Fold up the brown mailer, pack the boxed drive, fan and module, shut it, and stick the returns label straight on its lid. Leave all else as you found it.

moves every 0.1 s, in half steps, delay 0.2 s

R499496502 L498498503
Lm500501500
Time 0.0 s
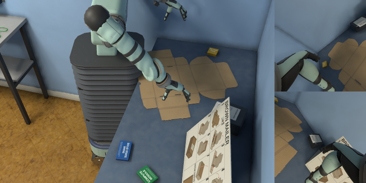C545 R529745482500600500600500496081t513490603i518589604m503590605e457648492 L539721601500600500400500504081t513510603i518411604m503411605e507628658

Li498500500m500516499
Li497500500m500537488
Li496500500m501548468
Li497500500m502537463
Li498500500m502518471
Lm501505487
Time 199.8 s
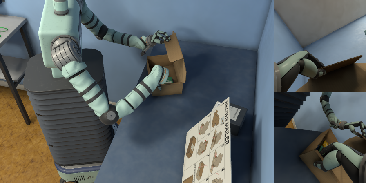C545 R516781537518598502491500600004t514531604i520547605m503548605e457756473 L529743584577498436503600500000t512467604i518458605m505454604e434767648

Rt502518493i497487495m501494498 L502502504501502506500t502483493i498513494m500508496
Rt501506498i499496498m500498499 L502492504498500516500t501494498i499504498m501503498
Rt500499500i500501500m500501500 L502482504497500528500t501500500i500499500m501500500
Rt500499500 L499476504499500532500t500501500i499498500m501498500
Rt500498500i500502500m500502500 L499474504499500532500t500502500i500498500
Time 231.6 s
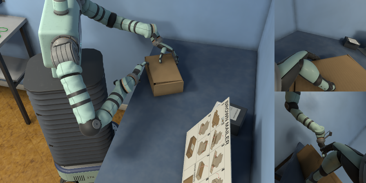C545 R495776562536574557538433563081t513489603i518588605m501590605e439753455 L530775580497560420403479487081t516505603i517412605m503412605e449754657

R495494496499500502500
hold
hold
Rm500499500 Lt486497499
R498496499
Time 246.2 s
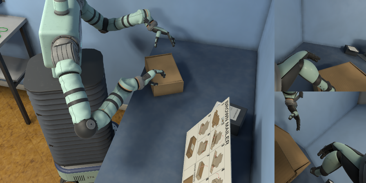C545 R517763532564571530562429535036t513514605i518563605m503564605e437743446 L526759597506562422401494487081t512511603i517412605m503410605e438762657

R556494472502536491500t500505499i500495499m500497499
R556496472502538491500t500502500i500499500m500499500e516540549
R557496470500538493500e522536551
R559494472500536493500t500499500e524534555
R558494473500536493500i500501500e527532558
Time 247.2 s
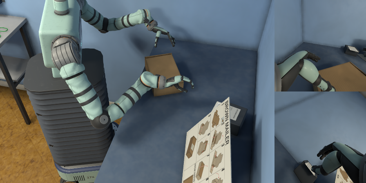C545 R550762514577561481561421489030t513518604i518560605m503560605e446762473 L526759597507562422401494487081t512511603i517412605m503410605e438761657

R562502471502534494500e550492563
R558528469501526496500e548486549
R552550471500516497500
R532534481
R509510494
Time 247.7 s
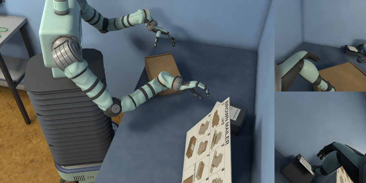C545 R567767505571558460551419472030t513518604i518560605m503560605e459762489 L526759597506562421401494487081t512511603i517412605m503410605e438762657

R497498500501500498500
hold
hold
hold
hold
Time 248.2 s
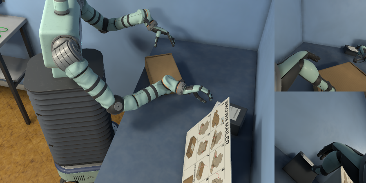C545 R570771503571557459549418471030t513518604i518560605m503560605e462760491 L526759597507562421401494487081t512511603i517412605m503410605e438762657

R501496498
hold
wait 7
R513512490
R529524482
R532522481
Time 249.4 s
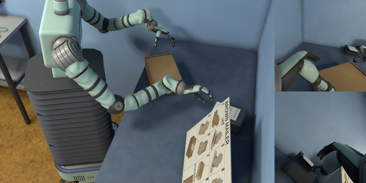C545 R570771503571558459550418471030t513518604i518560605m503560605e462760491 L526759597506562421401494487081t512511603i517412605m503410605e438762657

R529516482
R525506484
R521500486
R512498491
hold
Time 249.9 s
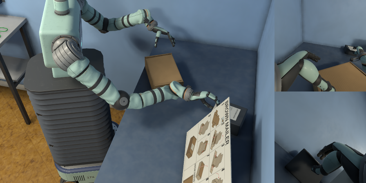C545 R579776498571557459549418471030t513518604i518560605m503560605e468755494 L526759597506562421401494487081t512511603i517412605m503410605e438762657

hold
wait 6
Rt500504500i500496500m500496500
Rt500505500i500495500m500495500
Rt500505500i500495500m500494500
Rt500504500i500495500m500494500
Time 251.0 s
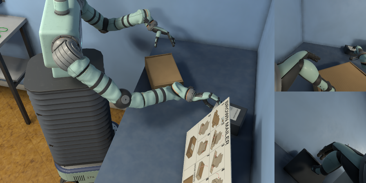C545 R580777497571557459550418471029t513519604i518560605m503560605e470754494 L526759597506562421401494487081t512511603i517412605m503410605e438762657

Rt500504500i500495500m500494500
Rt500504500i500495500m500494500
Rt500504500i500495500m500494500
Rt500504500i500495500m500494500
Rt500504500i500495500m500494500
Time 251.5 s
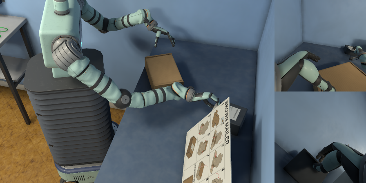C545 R580777497571557459550418471012t513526604i518551605m503550606e470754494 L526759597506562421401494487081t512511603i517412605m503410605e438762657

Rt500505500i500494500m500499499
Rt500505500i500494500
Rt500506500i500497500
R498498499t500505498i499495498m500496499
Rt501507497i499493497m500495499
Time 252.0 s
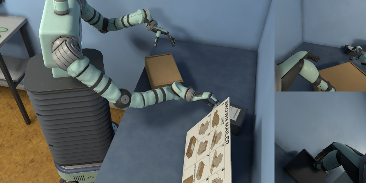C545 R580776497571557459549418471005t513529605i518546607m503547605e470754494 L526759597507562421401494487081t512511603i517412605m503410605e438762657

Ri499494497
Ri500496498
Rt501508498i500496498
Ri500496498
Rt501509497i499495497m501496498
Rt501510496i499494497
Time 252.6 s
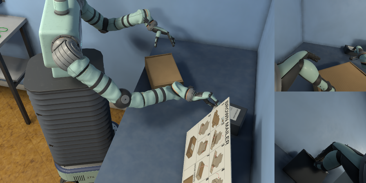C545 R580776497571557459549418471002t513530604i518544606m503545605e470754494 L526759597507562421401494487081t512511603i517412605m503410605e438762657

Rt501511496i499493496m501495498
R498500499 Lt500494501i500502500m500502500
R494490501504500505500t501511496i500491495m500494497 Lt500488501i500507500m500508500
R490476503506500512500t501511496i499489495m500493497 Lt500484501i500512500m500513500
R488462506508498513500 Lt500486500m500513500
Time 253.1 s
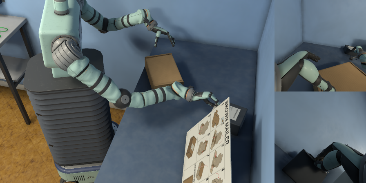C545 R580776497571557458549418471000t513533603i517545606m504546605e470754494 L526759597507562421401494487081t512510603i517413605m503410605e438762657

R487448508508498513500t500511496 Lt500487500i500510499m500513500
R489436504508500513500i500491496 Lt500486500i500512500m500512500
R494428501509502514500e513484492 Lt500486500i500513500m500512500
R498416499508502516500e521476496 Lt500488500i500513500m500512500
R497404500508500516500m500497498e523476502 Lt500490500i500512500m500512500
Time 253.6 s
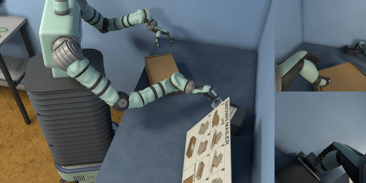C545 R578765498564568463559426466000t513534603i516542605m504542604e468755491 L525759597507562421401495487048t512489604i517429605m503429605e438762657

R470428513507494510500e500498497 L498498496504506491500t500496500i500510500m500511500
R436470529502486504500e467528488 L495498494510514480500t501496499i500503500m500502500
R419492534500484500500e450540483 L493498492514516475500t500501500i500501500m500501500
R416498535500484500500 L494498491513516472500t500501500i500501500m500501500
R419498534500482500500 L497500490513518472500t501490497i500509498m500506499
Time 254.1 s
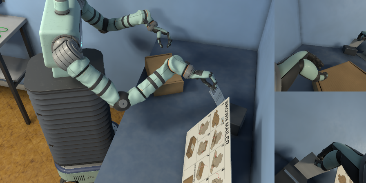C545 R573748501557577470568436464000t513534603i517542605m503543604e468754489 L526759597507563423400500491019t512476604i517445605m503444605e437762657

R419498534500482500500 L499502492514518475500t500498500i500502500m500503500
R418500536502484501500e451526486 L497500490514518475500t501492498i500505498m500502499
R420500537502484501500 L496498492513518472500t499505502i500497501m500500501
R423498542500482500500 L496500492513516472500t500499500i500501500m500501500
R429498552500480500500 L494500491514516475500t501491497i500506498m500504499
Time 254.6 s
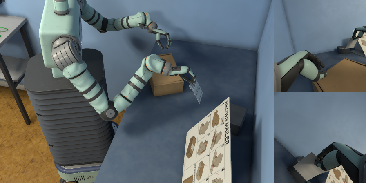C545 R549747512561577481573436477000t513534603i517542605m503543604e453764484 L525760594512571431404527511011t513471603i517450604m503447605e436762658

R442500564502480501500 L494500491514518475500t500501501i500498501m501500500
R458500573502482501500e494510521 L496500492512518474500m500499500e502500501
R472498581500482500500e508504526 L498500493512518474500t499507502m500498501
R480498583500482500500e513502532 L497500490514518475500
R482498584502482501500e515502536 L496500489515516474500
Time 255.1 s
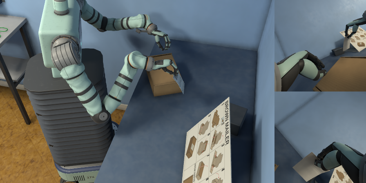C545 R532747528563577492577436490000t513534603i517542605m503543604e445768486 L525761592520576438418547531009t513470604i517449605m504448605e436761659

R482498584502482501500e517500538 L494500491513516472500
R482498584500482500500e517498538 L494500491512518474500
R483496582500482500500e517496538 L496500492514518475500
R483498582502482501500t499511495i500492496m501496498e524490531 L496500492515518474500
R484498581502482501500e536482519 L494500491514518475500
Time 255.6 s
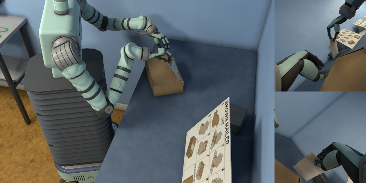C545 R527747552563577503577437504000t513534603i517542605m503543604e449769496 L524762589529577444438560551014t513474604i517447606m503447605e436760661

R489496554500488500500e529486512 L496498492508512483500
R494496518500494500500e510496503 L498498496503504492500
Ri498494498
hold
L498496499
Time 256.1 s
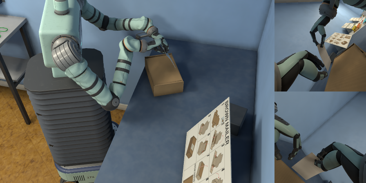C545 R524747569562578510577437513000t513534603i519542604m504543604e455766502 L524763588536576447456565563014t513474604i517447606m503447605e437760661

Rt500511496i499492496
hold
R500498497
hold
hold
